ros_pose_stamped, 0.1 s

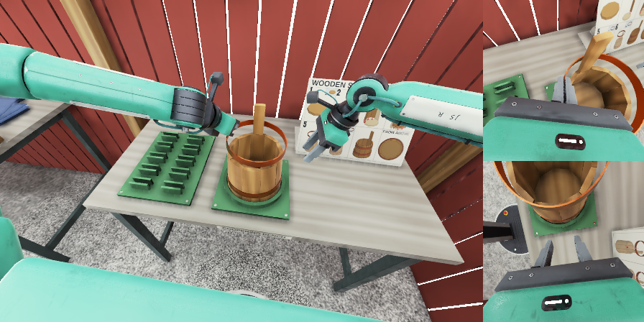R 554 -125 989, -1 37 -93, 100 -1 -1, 44. L 606 108 1023, 67 -34 -67, -50 -86 -7, 2. Base. Camera 131 12 1389, 66 10 -74, 15 -99 0
right_pose: {position: {x: 0.5543, y: -0.1246, z: 0.9887}, orientation: {x: -0.699, y: -0.690, z: -0.130, w: 0.135}}
right_gripper: {position: 0.0436}
left_pose: {position: {x: 0.6064, y: 0.1080, z: 1.0232}, orientation: {x: 0.877, y: -0.252, z: 0.401, w: 0.076}}
left_gripper: {position: 0.0022}
base: {forward: 0.0000, left: 0.0000, turn_left: 0.000}

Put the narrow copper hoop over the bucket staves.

right_pose: {position: {x: 0.5544, y: -0.1247, z: 0.9886}, orientation: {x: -0.699, y: -0.690, z: -0.130, w: 0.135}}
left_pose: {position: {x: 0.6046, y: 0.1078, z: 1.0130}, orientation: {x: 0.877, y: -0.254, z: 0.399, w: 0.083}}
left_gripper: {position: 0.0000}
